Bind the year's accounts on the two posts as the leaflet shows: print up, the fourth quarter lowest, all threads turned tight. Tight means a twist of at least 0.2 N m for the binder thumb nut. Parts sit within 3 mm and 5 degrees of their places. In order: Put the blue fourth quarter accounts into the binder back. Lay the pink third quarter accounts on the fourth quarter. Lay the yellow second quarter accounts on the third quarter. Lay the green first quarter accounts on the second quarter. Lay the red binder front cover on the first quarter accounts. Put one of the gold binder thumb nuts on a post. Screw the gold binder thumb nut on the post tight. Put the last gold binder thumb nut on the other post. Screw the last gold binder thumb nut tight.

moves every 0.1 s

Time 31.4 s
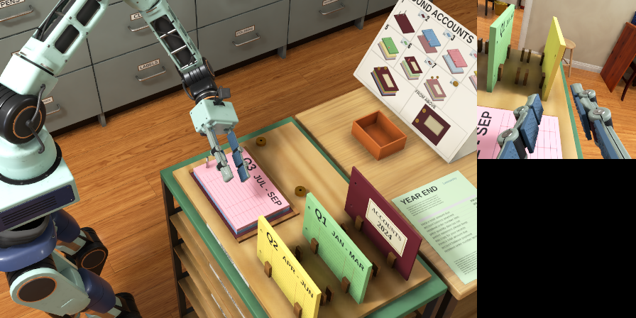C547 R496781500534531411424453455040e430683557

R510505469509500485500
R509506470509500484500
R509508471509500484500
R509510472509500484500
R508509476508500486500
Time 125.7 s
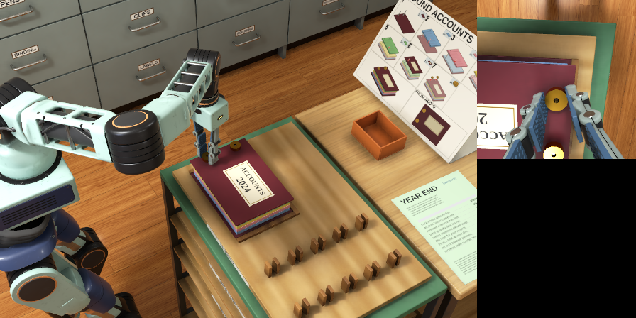C547 R478793528501600500434500575026e452700448

R500500500499556500500
R500500500499554500500e499489505
R500501500499555500500
R500501500499555500500
R500501500499555500500e498487506
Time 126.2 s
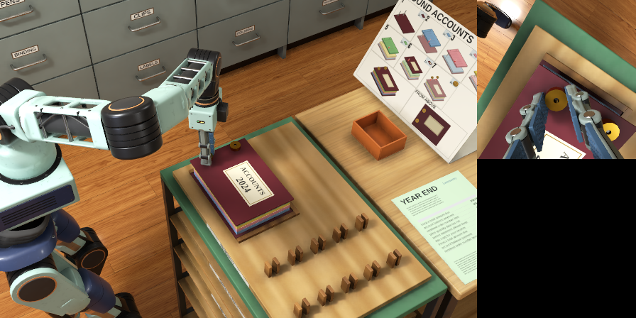C547 R479793528500600500531500595026e451693451

R500501500499555500500
R500501500499556500500
R500501500499554500500e497486508
R500501501499554500500
R500501501499554500500e498486510
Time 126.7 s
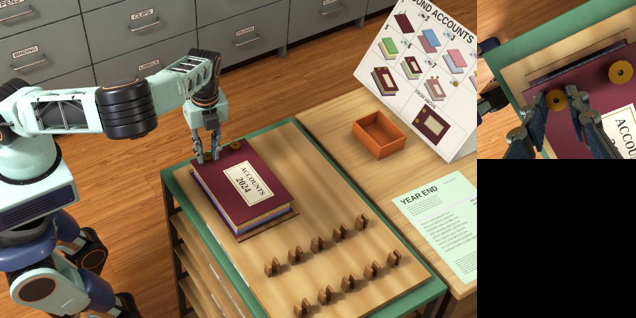C547 R478793528500600500597500524026e449685455

R500501501499556500500
R500501501500555499500e496485511
R501501500500554499500
R501501500500555500500
R501501500499554500500e496484514
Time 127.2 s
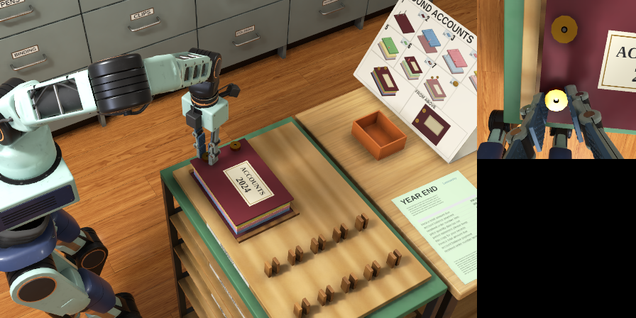C547 R478793528500600501570500429026e447677461

R501501500499554500500
R501501500499555500500
R501501500499555499500e494484517
R501501500499554499500
R501501500499554500500
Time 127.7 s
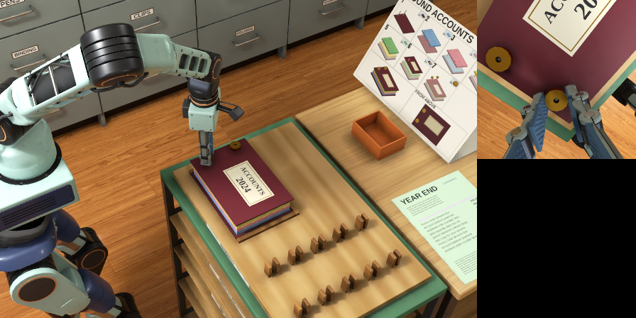C547 R478793528501600501475501403026e444668469

R501501500499554500500
R501501499499554500500
R501501499498555500500e495488520
R501501499498555500500
R501501499499550500500
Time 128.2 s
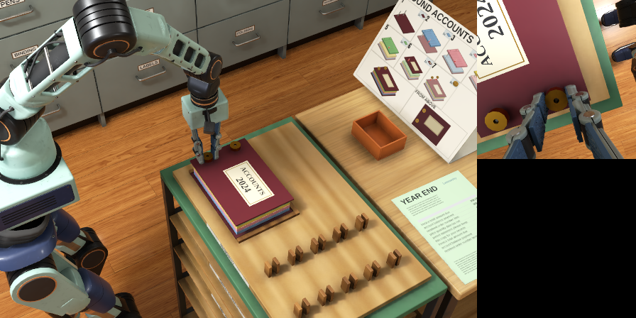C547 R478793529501600500405501469026e440661480

R501501499499533500500
hold
R501501499500502500500
hold
hold
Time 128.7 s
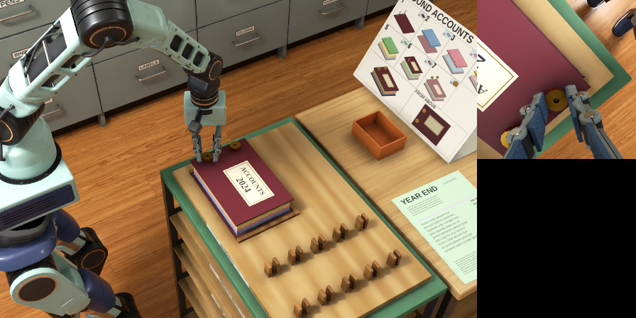C547 R478793529501600500400501499026e439659483

R500500500500500500500
hold
hold
hold
R500500499500497500510
R500501499500492500500
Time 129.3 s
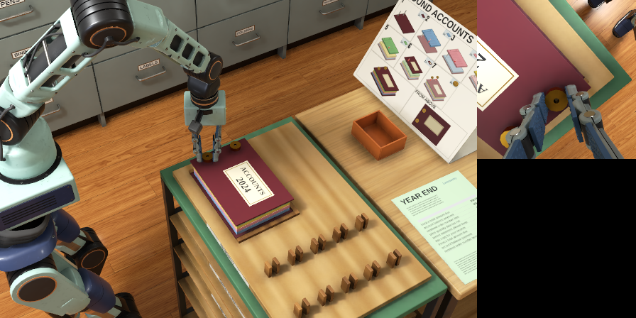C547 R478793528501600500400501496029e439659483

R500501499500475500500
R500500500500456500500
R500500500500447500500
R500500500500445500500
R500500500500445500500e509516479
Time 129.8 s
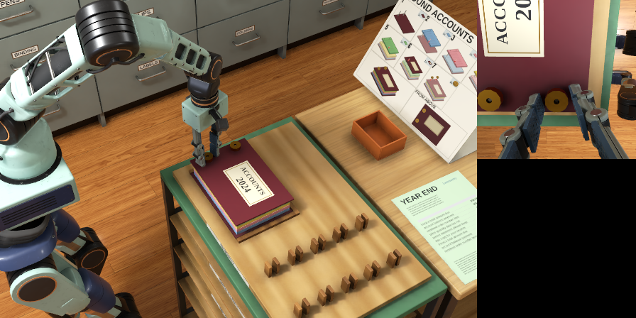C547 R478793528501600500437500422036e442663476

R500500500500445500500
R500501500500447500500
R500501500500445501500
R500500500500445501500
R500500500501446500500e506518482
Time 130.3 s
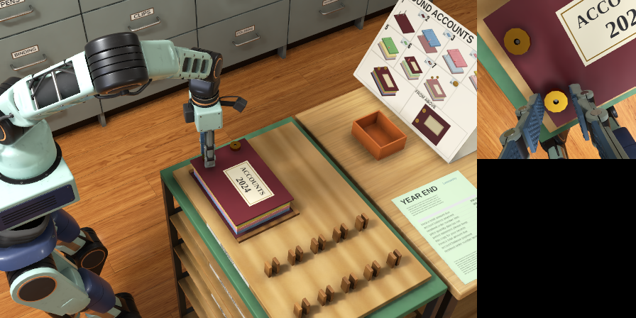C547 R479793528500600500534500406036e446672466

R500500500501445500500
R500500500500446500500
R500500501500445500500e505517487
R500500501500446500500
R500500499500445501500
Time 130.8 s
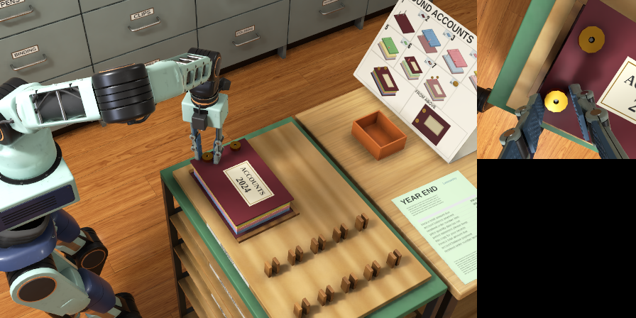C547 R479793528501600500598499479036e448681458

R500500500500446501500e505517489
R500501501501444500500
R500501500501445500500
R500500500500445500500e503515492
R500500500500445500500
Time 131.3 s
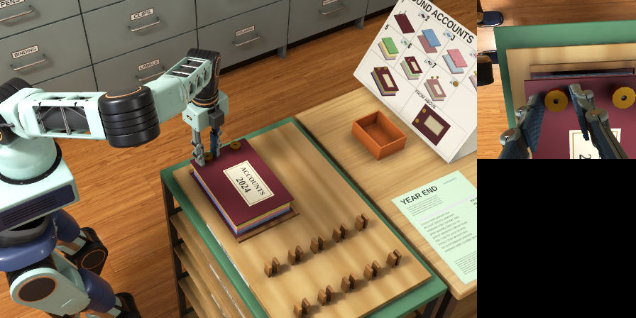C547 R478793528501600500568499573036e450689453

R500500500500447500500
R500500500500446500500e503514494
R500500500500444500500
R500500500500446501500
R500500500500446500500e503513496
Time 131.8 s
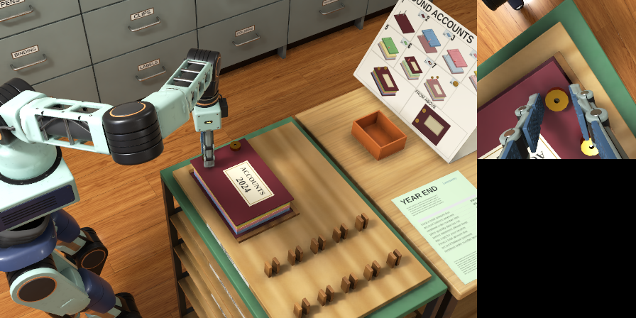C547 R478793528500600500474500596036e451696449

R500501501500445500500
R500501500500446500500e502512496
R500500500500450500464
R500500499500470500500
R500500500500495500500
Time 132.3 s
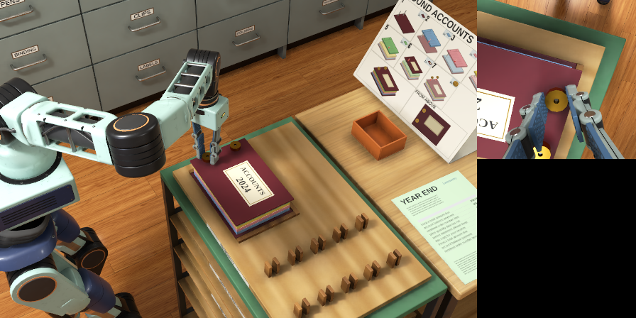C547 R478793528501600500414500551026e452701447

R501500500499523500500e501497503
R501500500499544500500
R500500500500554500500e498490503
R500500500500555499500
R500500500500555499500e498488504
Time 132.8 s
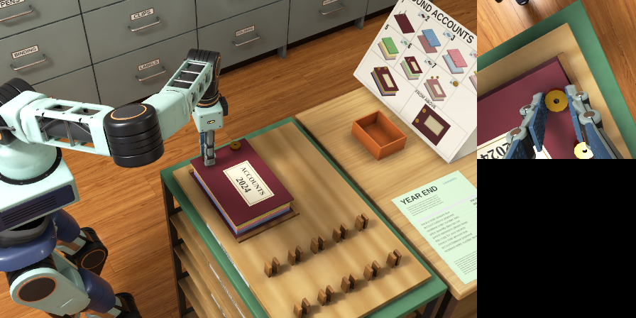C547 R478793528501600500480500598026e452697449

R500500500499553500500
R500500500499555500500e499488506
R500500500499555500500
R500500500499554500500
R500500500499555500500e498488507
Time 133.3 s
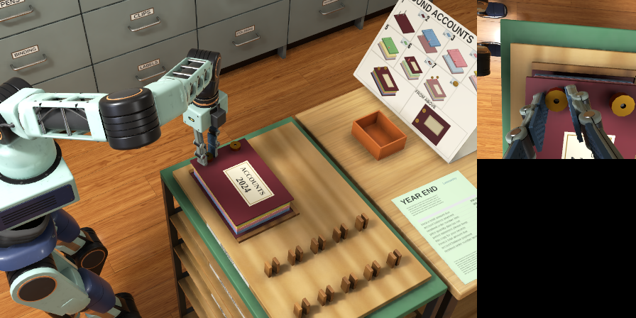C547 R478794528500600500574500568026e450690452

R500500500499556500500
R500500500500554500500
R500500500499555500500e497485510
R500500500499555500500
R500500500500555500500
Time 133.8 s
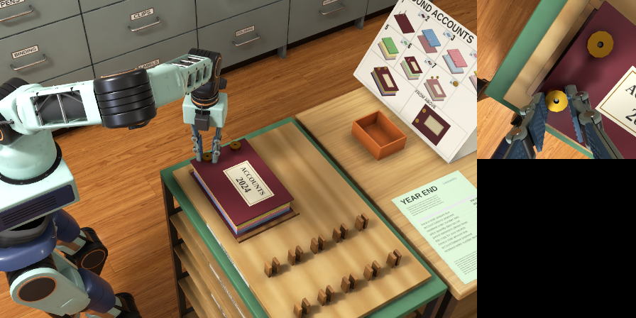C547 R478794528500600500596500473026e449683457

R500500500500555499500e496485512
R500500500499555500500
R501500500499554500500
R500500500499554500500
R500500500499555499500e495484515
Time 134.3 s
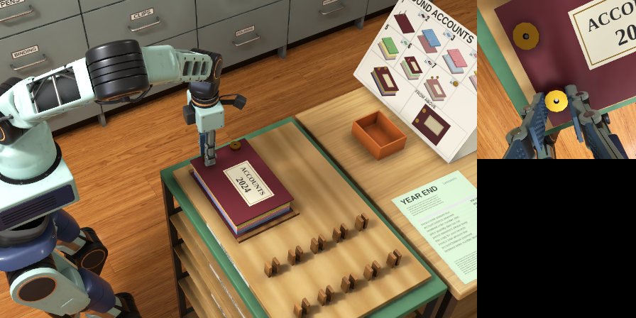C547 R478794528500600501526501403026e446674464

R500500500499554499500
R501500500499554500500
R501500500499554500500
R500500500499554500500
R500500500499555500500e494487519
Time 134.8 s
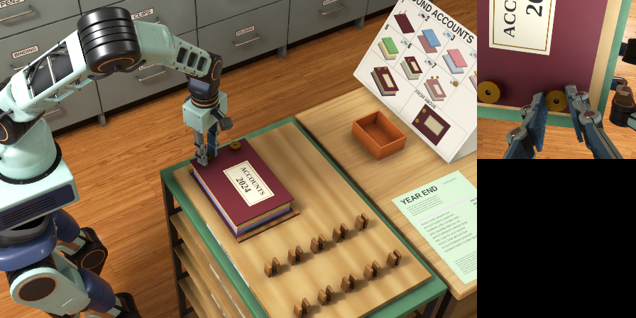C547 R478794528501600501432501427026e443665473

R500500500499554500500
R500500500499555500500
R500500500499550500500
R501500499499532500500
hold
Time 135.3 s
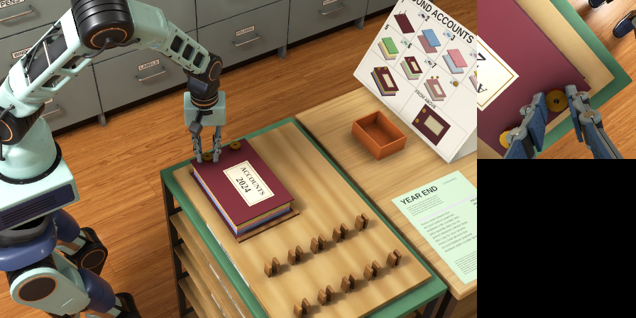C547 R478794528501600500400501498026e439659482

hold
hold
R500500499499498500510
R500500499500493501500
R500500500500475501500
R500501500500456500500e507511482
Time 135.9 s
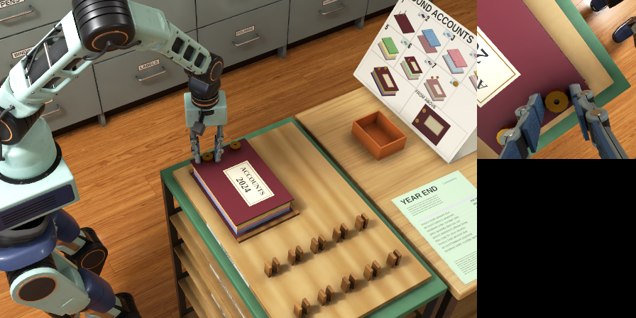C547 R478794528500600500402500482036e440660481

R500500501500446500500
R500500500500445500500
R501500500500445500500
R500500500501445500500e507516479
R500500500501446500500
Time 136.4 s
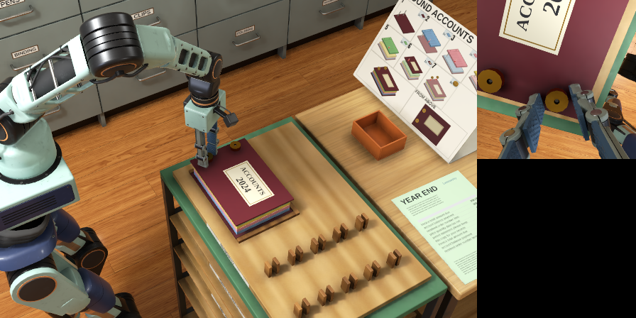C547 R479794528501600500463500407036e444668470

R500500500500445500500
R500501500500445500500
R500501500500446500500e506518482
R500500500500446501500
R500500500500446501500
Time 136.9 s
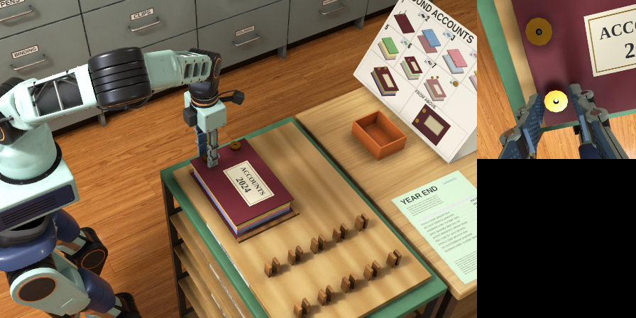C547 R478794528500600500561500421036e447677461

R500500500500446500500
R500500500501445500500e504517487
R500500500501446500500
R500500500500445500500
R500500500500445500500e505517491
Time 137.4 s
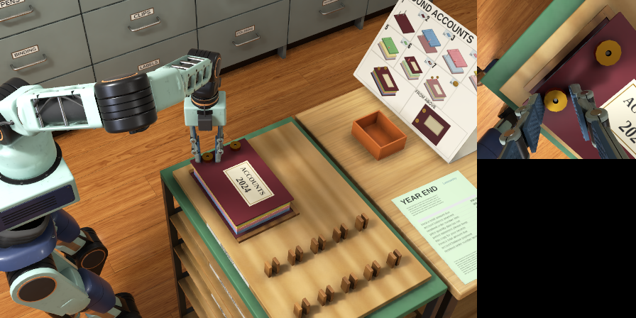C547 R479794528501600500599499510036e449685455

R500501500500446501500
R500501500500445501500
R500500501500445500500e503515493
R500500500500446500500
R500500500500445500500
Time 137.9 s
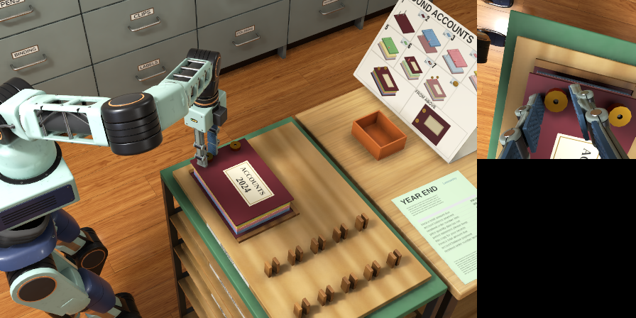C547 R478794528501600500543500590036e451693451

R500500500500445500500e502513494
R500500500500446501500
R500500500500447501500
R500500500500446500500e502512496
R500500500501445500500
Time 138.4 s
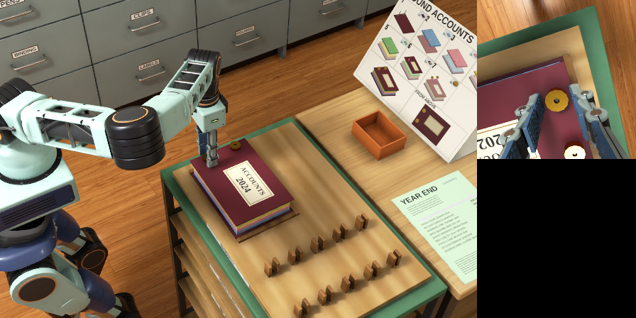C547 R478794528501600500446500584036e452699448

R500500500500449500464
R500500500500471500500
R500500501500495500500
R500500500500523500500e500499501
R500500500500544500500
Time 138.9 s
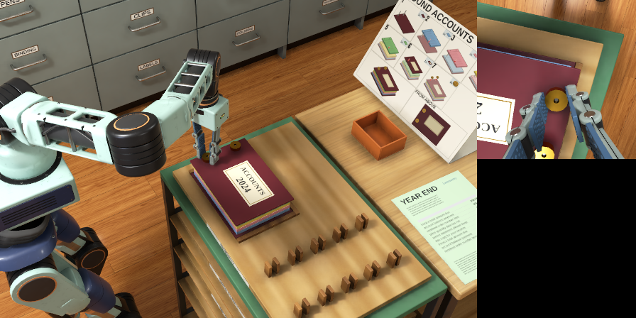C547 R478794528501600500422500563026e452701448

R500500500500553500500e499491503
R500500500499554500500
R500500500499555500500e499489505
R500500500499555500500
R500500500499555500500
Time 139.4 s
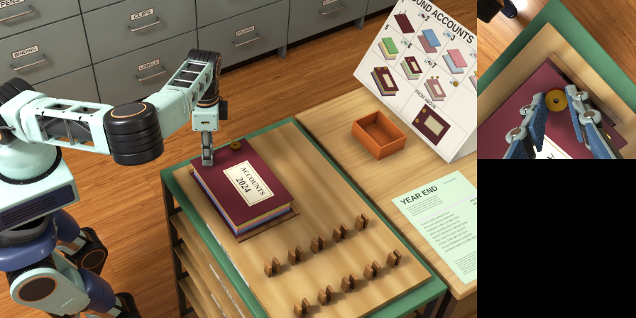C547 R478794528500600500511500599026e451696450

R500500500499555499500e498487506
R500500500499554499500
R500500500500554500500
R500500500500554500500e498488507
R500501500500556500500
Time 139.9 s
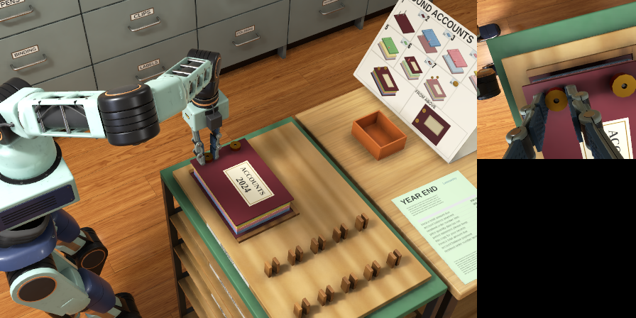C547 R478794528501600500591499542026e450688453

R500501500500554500500
R500501500499554500500e497486510
R500501500499555500500
R500501500499554500500
R501501500500554500500e496485512
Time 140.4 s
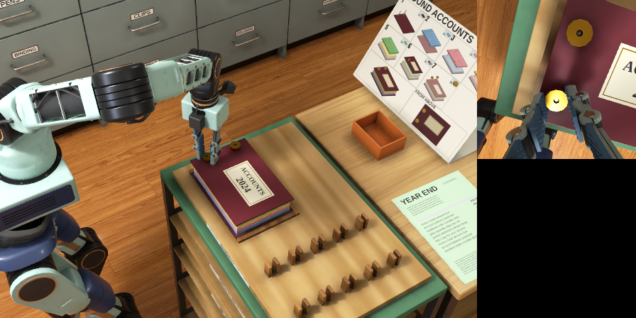C547 R478794528500600500583500444026e448680459

R501501500499554500500
R501501500499554499500e496485514
R501501500499555499500
R501501500499555500500
R500500500500495500500
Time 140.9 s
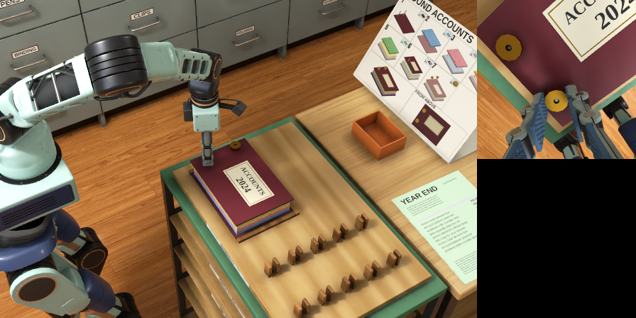C547 R478794528500600500498500400027e445671466

R500500500
hold
hold
hold
R500500500500499500510
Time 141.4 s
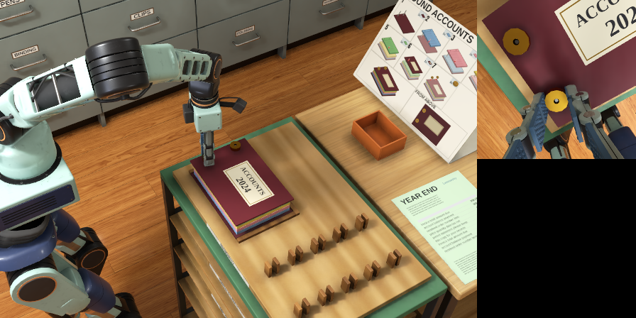C547 R478794528500600500521500402026e446673464

hold
hold
hold
R500499500500500500524
R500492500
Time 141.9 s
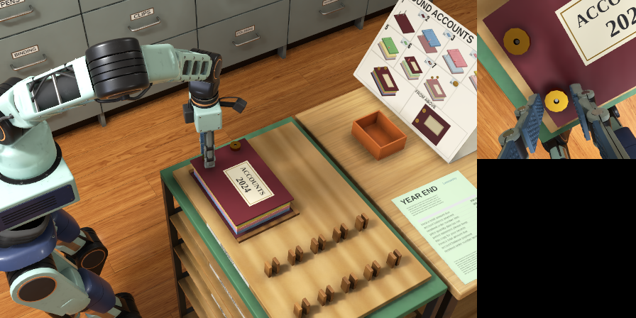C547 R478794528500600500522500402042e446673464

R500482500e492493496
R497468499e485487493
R494457498
R485453495
R474457491
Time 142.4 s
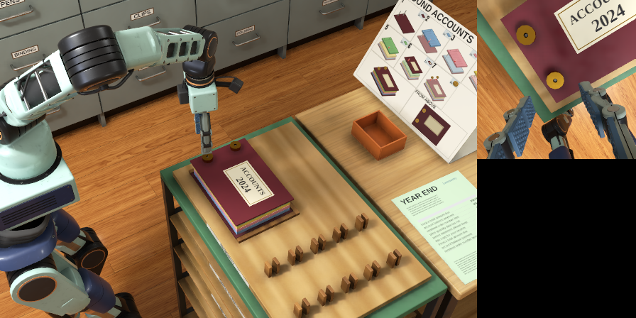C547 R475776527501600501522500402060e435664461

R470464489
R471472489e466484488
R477480492
R486489495
R493495498
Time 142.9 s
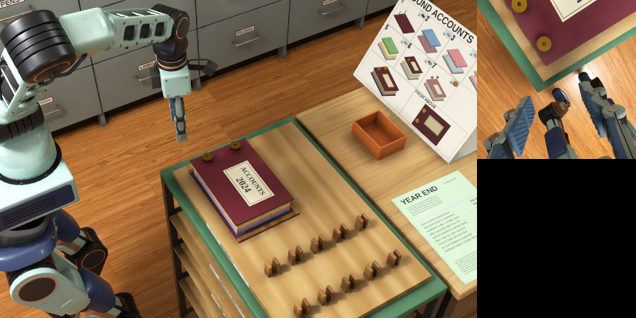C547 R462762523501600501522500402060e418655456

hold
R500500499
hold
hold
hold
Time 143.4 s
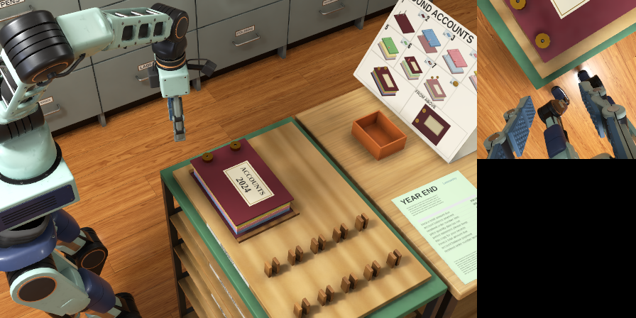C547 R462761522500600500522500402060e418655455

hold
hold
hold
hold
hold
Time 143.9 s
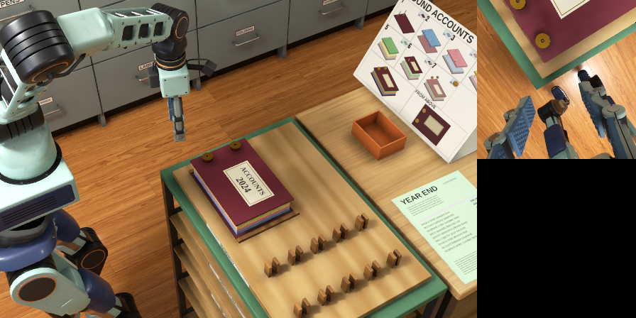C547 R462761522500600500522500402060e418655455

hold
